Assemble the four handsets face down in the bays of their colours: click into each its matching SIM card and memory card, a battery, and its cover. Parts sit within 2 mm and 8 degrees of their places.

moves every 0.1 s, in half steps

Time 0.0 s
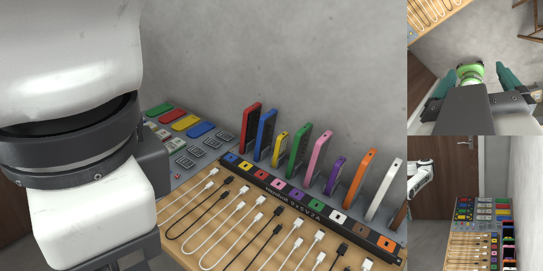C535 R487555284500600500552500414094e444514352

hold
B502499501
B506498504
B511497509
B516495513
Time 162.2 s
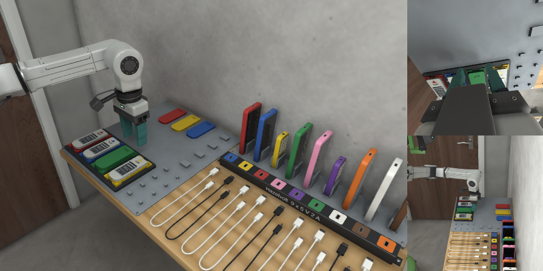C535 R458623428500600499574500433052e385567390

R573500580
R573500580e590470546
R573500580501502499500e594466542
R573498580e599466535
R570500577e603466528
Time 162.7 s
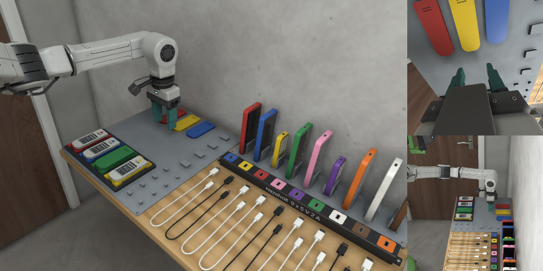C535 R478623448500600499574499433052e410559401

R564502571503500500500
R555510559
R542520546
R524524527
R510524513
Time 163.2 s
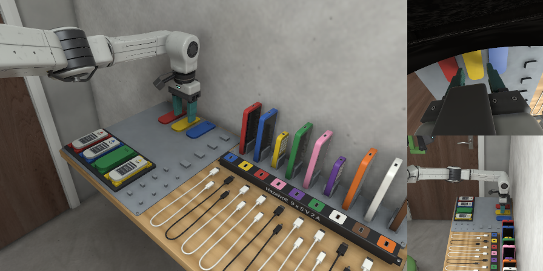C535 R490627462500600499574500433052e434553404

R501516507
hold
hold
hold
R499510499
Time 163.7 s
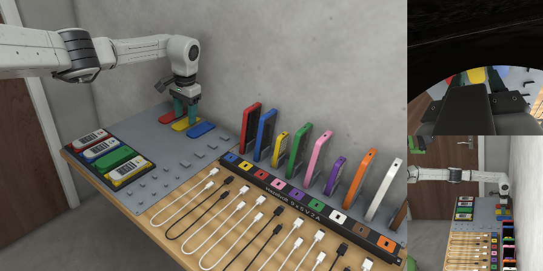C535 R491629463500600500574500433052e436553403

R500518500
R500520500
R500516500
R500514500
R500510500
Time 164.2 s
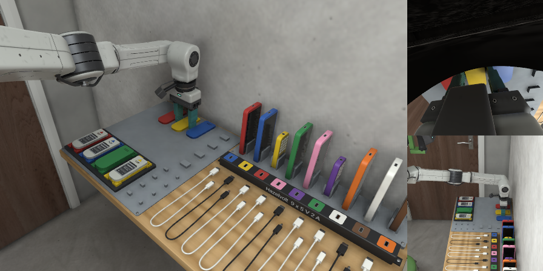C535 R491634463500600500574500433052e438555402

hold
hold
R500504500500500500488
hold
hold
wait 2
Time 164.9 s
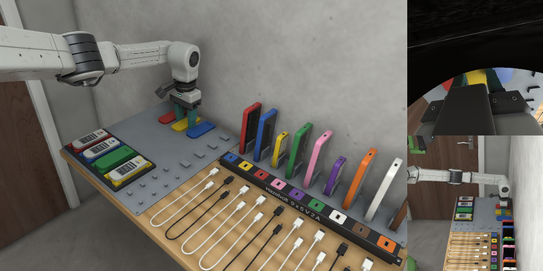C535 R491634463500600500574500433046e438554402

hold
hold
hold
R499496499
R499482499
R494464494
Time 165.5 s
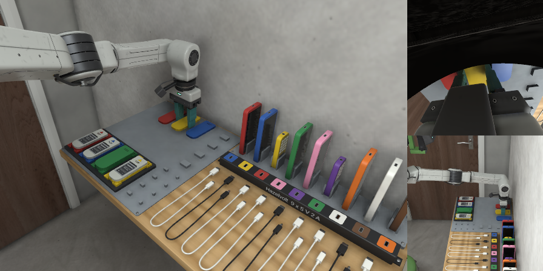C535 R491631463500600500574500432044e437555402

R490450484499500499500
R478454463496500499500e428502506
R462470433e405520498
R449486413496500499500e394536486
R444496403496500499500e394540475
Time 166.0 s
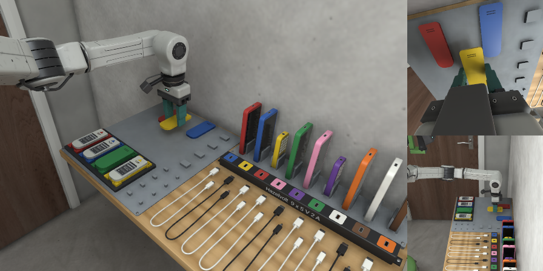C535 R482623448501600499574498433044e416558402

R443500402494500500500e404538468
R443500402494500500500e413538462
R443500402494500500500e417536458
R443502402494500500500e421534454
R444502403494500500500e427530451
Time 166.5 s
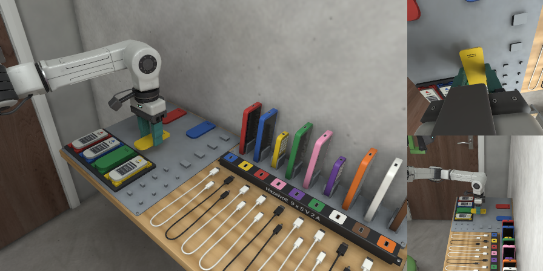C535 R469623425502600496574496433044e392568392

R446500408494500500500e433528448
R451502413496500499500e440526450
R460506427496500499500e451520456
R469512446494500500500
R481516466494500500500
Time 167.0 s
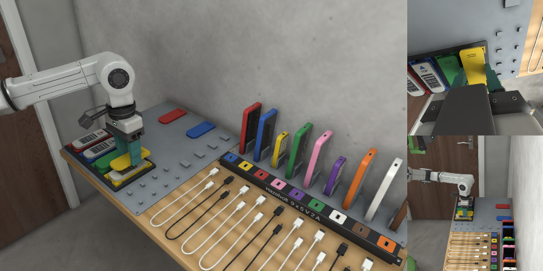C535 R457624405503600493574493433044e378574380

R490516482
hold
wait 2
R500500500
hold
R500506500
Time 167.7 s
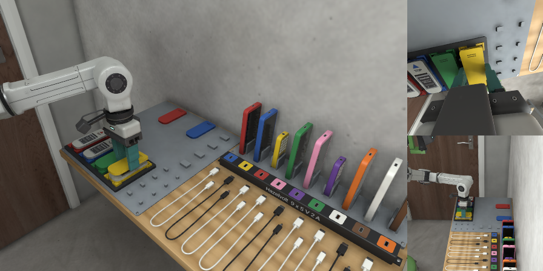C535 R456627403503600491574492433044e377575378

R499510501
R499510496
R500504489
R502500487
R500500489504498501500
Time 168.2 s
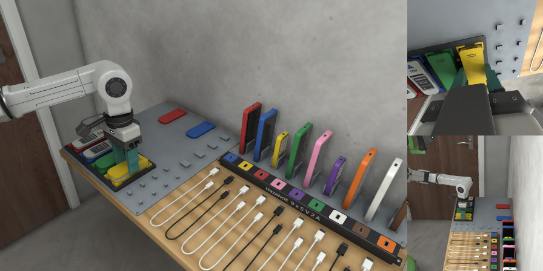C535 R456628401503600492574492433044e377576377

R500504492510500504500
R500506492514500506500
R500508494508500506500
R500508500
hold
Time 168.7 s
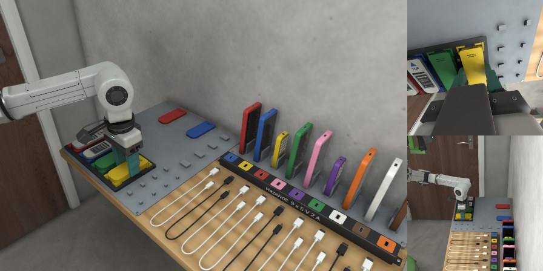C535 R456630401500600501574500433044e377576377

hold
R500502500500500500510
R500502500500500500508
hold
hold
hold
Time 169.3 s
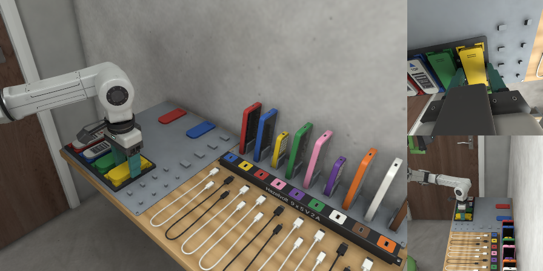C535 R456630401500600500574500433054e377576377

hold
hold
R499488499
R499478499
R500480500
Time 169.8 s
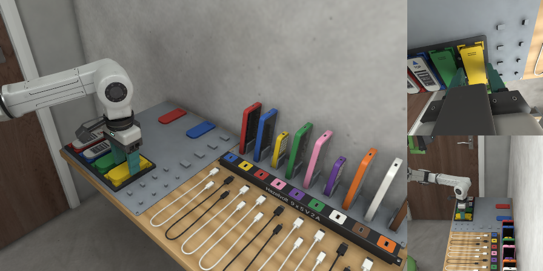C535 R456627401500600500574500433052e376575377

hold
hold
hold
R500500500500500500468
hold
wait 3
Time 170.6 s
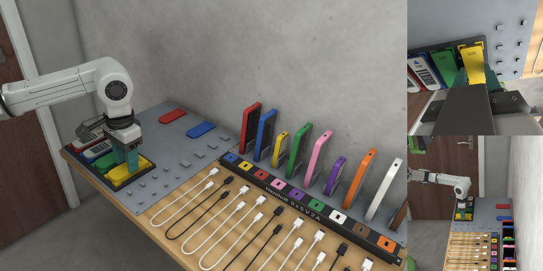C535 R456627401500600500574500433037e377575378

hold
hold
hold
hold
R499504499
R499510499
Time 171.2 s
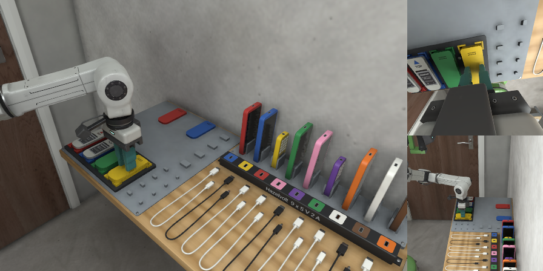C535 R456627401500600500574500433020e376575377

R500516500
R501518499
R501524499
R500528500
hold
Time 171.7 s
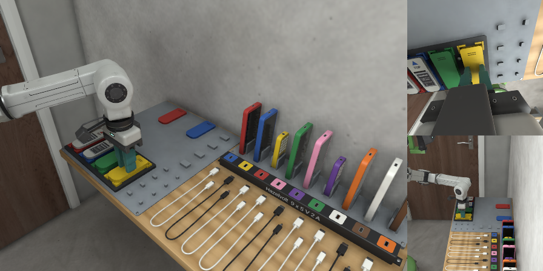C535 R456628401500600500574500433020e376576377

R501522499
R501510499
R501504499
R501502499
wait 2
R501486499500500500535
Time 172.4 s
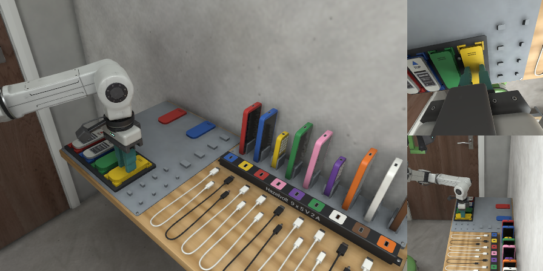C535 R456628401500600500574500433020e377576377

R504472501
R517472520
R535484539500502500500
R553494557e555482547
R564498571e566478553
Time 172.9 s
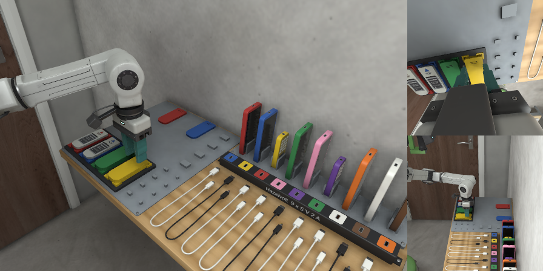C535 R461623406500600500574500433036e384573384

R571500578e574476553
R573500580501502499500
R573500580
R573500580
R573500580501502499500
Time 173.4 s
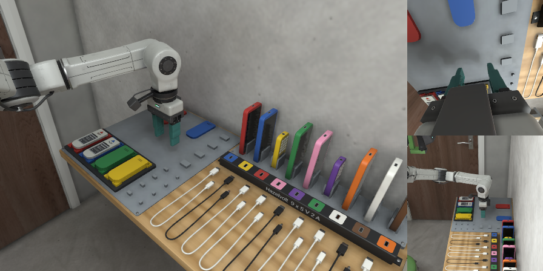C535 R481624429500600500573500432055e405566397

R570498580e590462532
R569500576e593460526
R566500573
R553510560
R539520546501502499500
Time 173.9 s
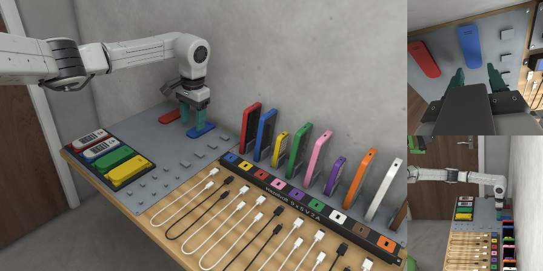C535 R498624448500600499573500431055e430557402

R522524529
R511524514503502500500
R503516506
hold
hold
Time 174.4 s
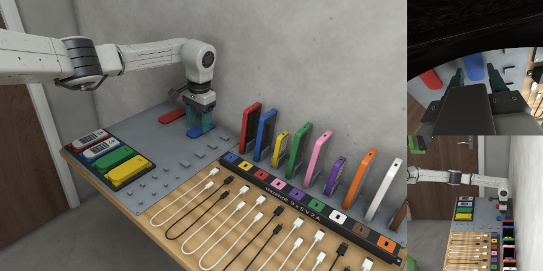C535 R502629452500600500572500430055e437557401

hold
hold
R500508500
R500518500
R500522500
R500516500
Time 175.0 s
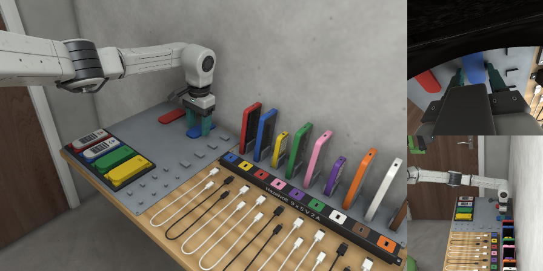C535 R502632452500600500572500430055e438558401

R500512500
R500510500
hold
hold
R501504499500500500485
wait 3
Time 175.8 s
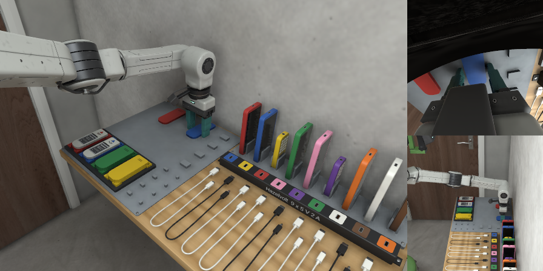C535 R501634452500600500572500430054e439558400

hold
R499504499
R499502499
R499490499
R496474499
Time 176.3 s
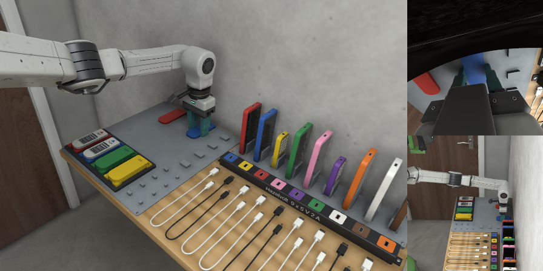C535 R502634452500600500572500430044e438558401

R490456496
R476450490497498500500
R446460477496498499500e424504508
R418476468e394514500
R403490461496500499500
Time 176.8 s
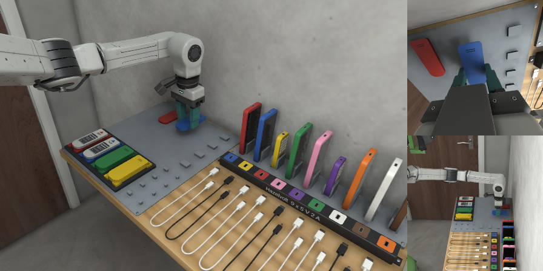C535 R494624448501600499572499431044e422559402

R401496457
R401500457494498500500
R400500458
R399502459e403518461
R399502459496500499500e404514457
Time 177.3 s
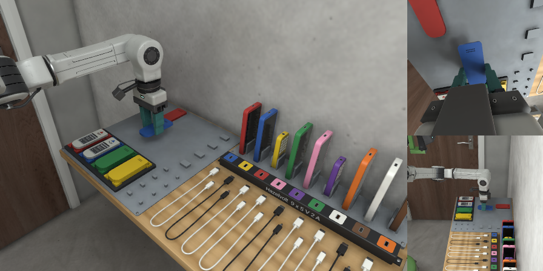C535 R465623437502600497573497432044e394566394

R399500459
R400500458494498500500
R404500459
R410502462496500499500
R424506468496500499500e441504451
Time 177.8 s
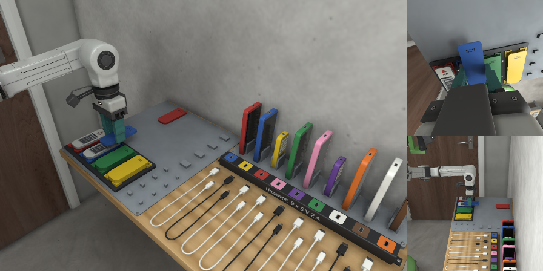C535 R440623426503600494573494432044e373570379

R439510475
R461514483497498500500
R479516490
R492512497497500500500
hold
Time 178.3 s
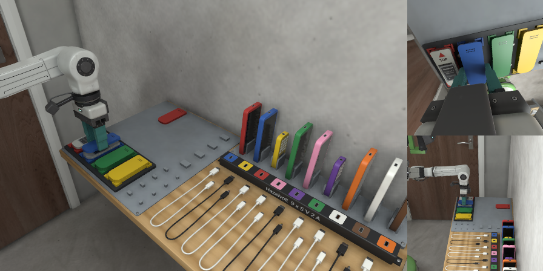C535 R430626422504600491574491433044e366571373

hold
hold
R500506500
R500510500
R500508494
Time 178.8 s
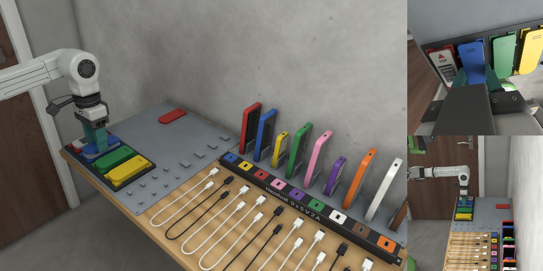C535 R430628422504600491574491433044e367571372

R500502489
R500502486503500500500
R500502489506498503500
R500504489510500504500
R500508492511500506500
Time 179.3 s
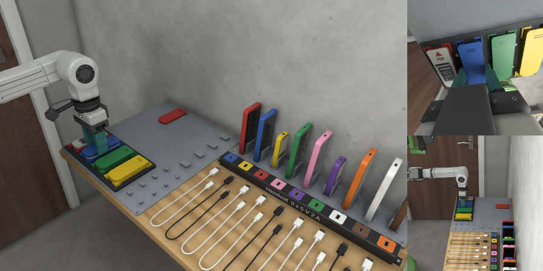C535 R430629421502600499574498433044e365573370

R500508494507500504500
R499508499
hold
hold
R499502499499500501510
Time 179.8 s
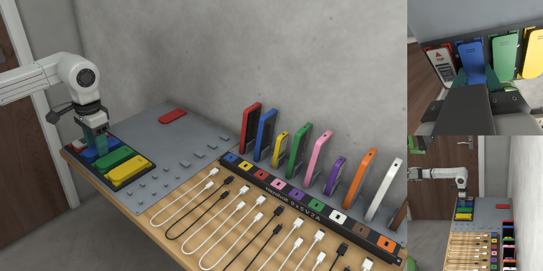C535 R430630421501600501574500433044e365573369

R499502499499500501508
hold
hold
R500500500
hold
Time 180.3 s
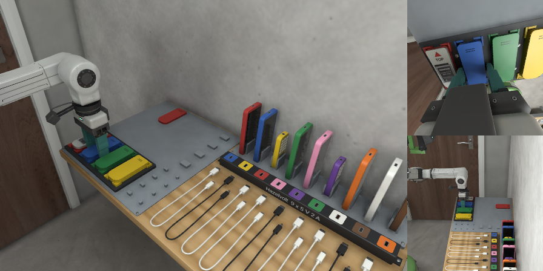C535 R430630421500600500574500433052e365573369

R501496501
R507486507
R511478511
R510482510
hold
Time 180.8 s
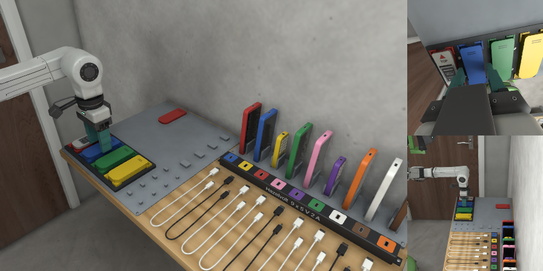C535 R432627423500600500574500433052e366572372

hold
hold
R501500499500500500468
hold
hold
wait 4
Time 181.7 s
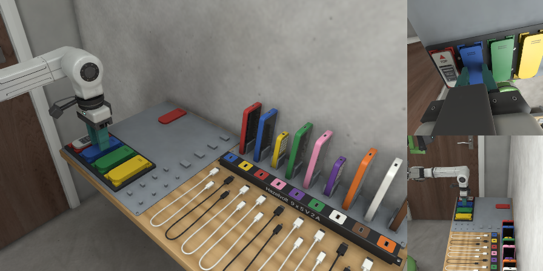C535 R432627423500600500574500433032e366572372

hold
hold
hold
R499502499
R499506499
R500510500
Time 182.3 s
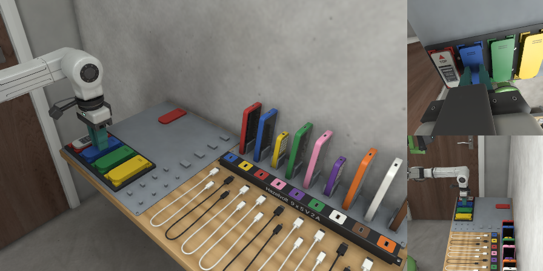C535 R432627422500600500574500433020e366572372

R500514500
R500518500
R500526500
R500528500
hold
R500520500
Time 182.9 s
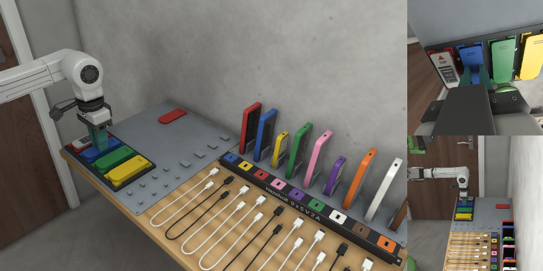C535 R432628423500600500574500433020e367572372

R500508500
R500502500
hold
hold
R500486500500500500535
R503472503
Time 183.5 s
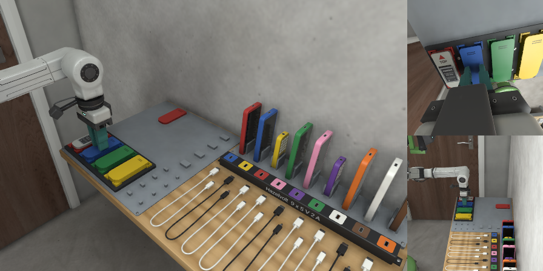C535 R432626423500600500574500433020e367572372

R515472519e510480527
R534484537501502499500
R553494557
R563498570501500499500
R570500577
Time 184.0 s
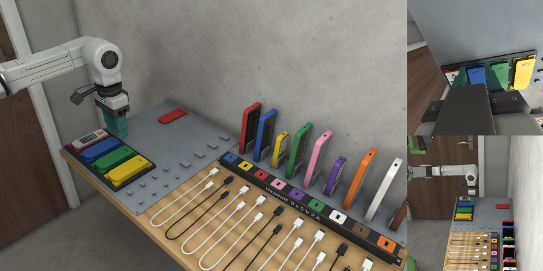C535 R442623434501600500574500433044e376568383

R571500578e576476560
R571500578504500499500e579472557
R571498578e583472550
R570498577503500497500e590472546
R570500577e594468542
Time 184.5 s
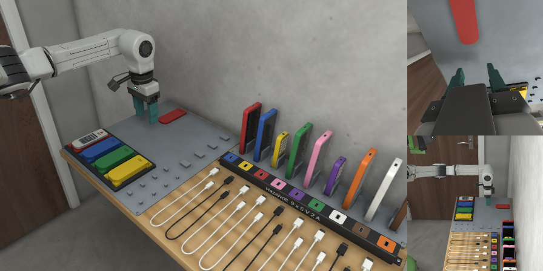C535 R462623456502600501574499433055e398561398

R567500574e599466535
R563502570504500499500e600466528
R552510558
R538520544504500499500
R524522527
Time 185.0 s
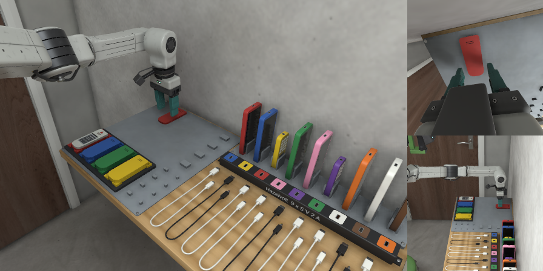C535 R476626471503600503574500433055e423553404

R510522513
R501514504501500499500
R499506501
hold
hold
R499510501496500504500
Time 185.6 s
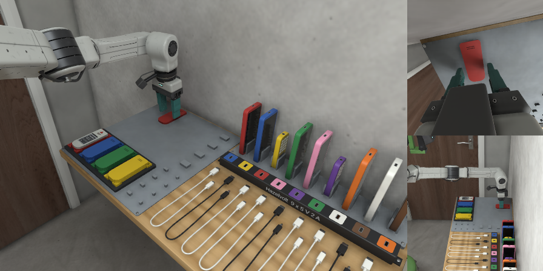C535 R477629472504600504574500433055e427554404

R500520500493500507500
R501520499494500506500
R499516499
R500512500
R500510500
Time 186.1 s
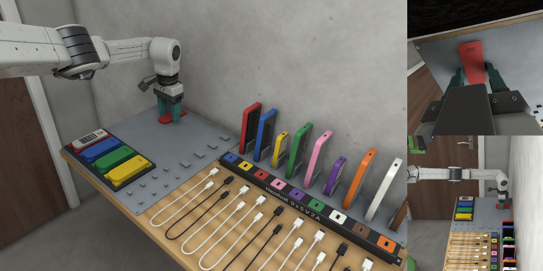C535 R477633472500600500574500433055e436552404

R500506500
hold
hold
R500504500500500500485
hold
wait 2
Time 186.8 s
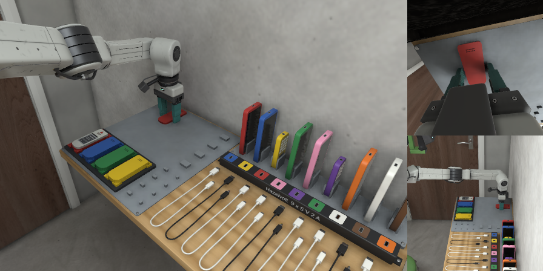C535 R477634472500600500574500433055e436552404

hold
hold
hold
hold
R497502500
R497490500
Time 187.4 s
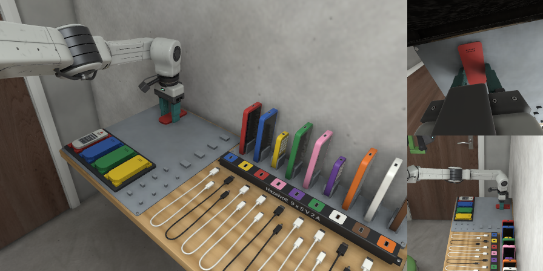C535 R477634472500600500574500433044e437552404

R496474499
R489456491
R475450483499500499500
R447462466496500499500
R421478448e377528486
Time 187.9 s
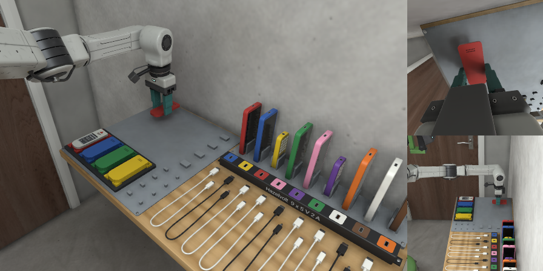C535 R471624468500600500574499433044e420554404

R409492438496500499500e370532473
R406498435494500497500
R406502435493500499500
R404500437
R406500438494500500500e406522447
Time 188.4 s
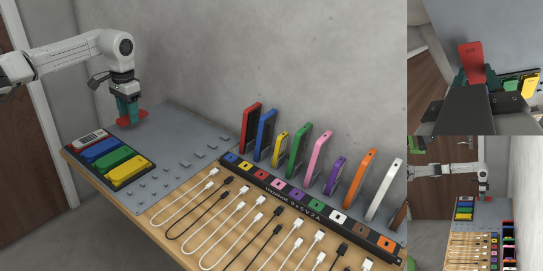C535 R445623451502600497574496433044e389563394

R407500437e410518443
R410500440496502499500e419518440
R414502441496502499500e427516440
R426506450494500500500
R440508461494500500500
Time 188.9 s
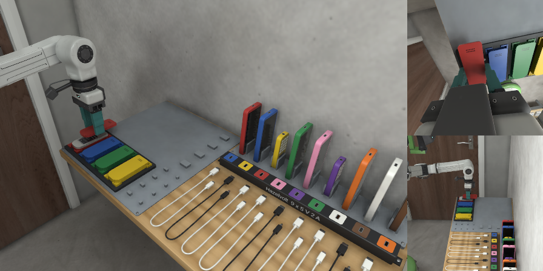C535 R423624436503600493574493433044e369567378

R461514474496500499500
R476516484496500499500
R490512493
hold
hold
hold
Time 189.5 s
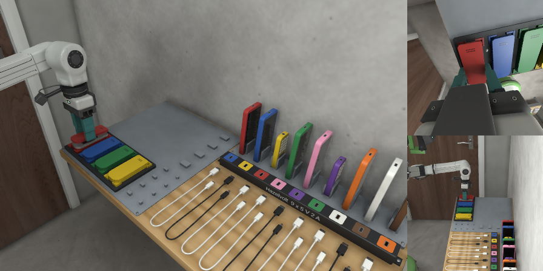C535 R419626433503600491574491433044e365569374

R500506500
R500510500
R500508494
R502504490
R502502487503500500500
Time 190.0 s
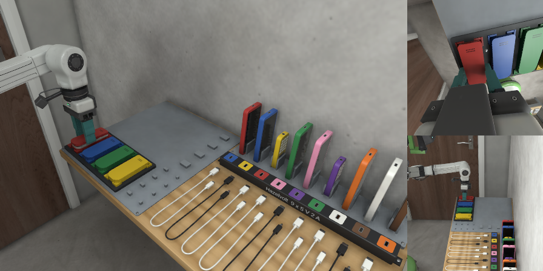C535 R419628432503600491574492433044e365570373

R500502489506500503500
R500504492510500504500
R501508493513500504500
R500508497508500503500
R501508501501502501500
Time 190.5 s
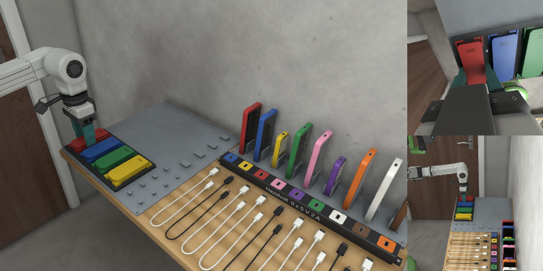C535 R419629432500600501574500433044e363572369

hold
hold
R500502500500500500500
hold
hold
R500502500500500500510
R500502500500500500508
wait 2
